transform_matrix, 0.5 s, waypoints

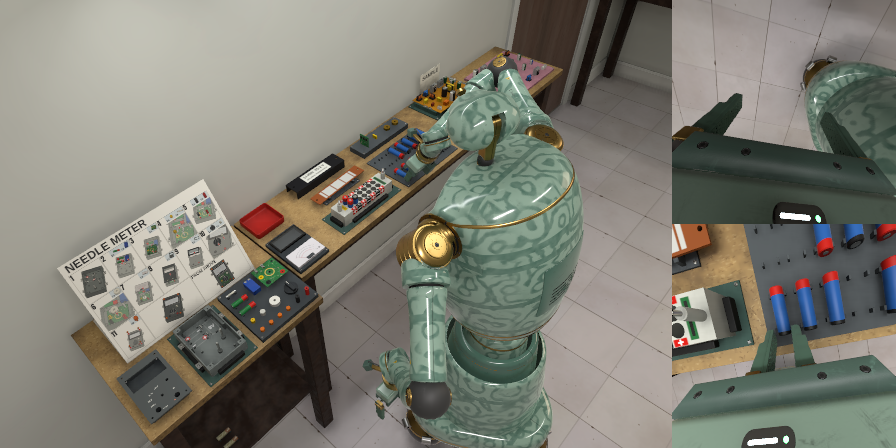R 476 -168 830, 43 0 -90, 0 -100 0, 22. L 109 341 497, 0 0 -100, 1 -100 0, 110. Base. Camera -347 895 1983, 53 -46 -71, -71 -70 -7
right matrix: 0.905 -0.003 0.426 0.476 -0.003 -1.000 -0.001 -0.168 0.426 0.000 -0.905 0.830; gripper: 0.022
left matrix: 1.000 0.007 -0.004 0.109 0.007 -1.000 0.001 0.341 -0.004 -0.001 -1.000 0.497; gripper: 0.110
base: 0.000 0.000 0.000

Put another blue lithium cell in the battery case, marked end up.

right matrix: 0.904 -0.003 0.427 0.475 -0.003 -1.000 -0.001 -0.168 0.427 -0.001 -0.904 0.822
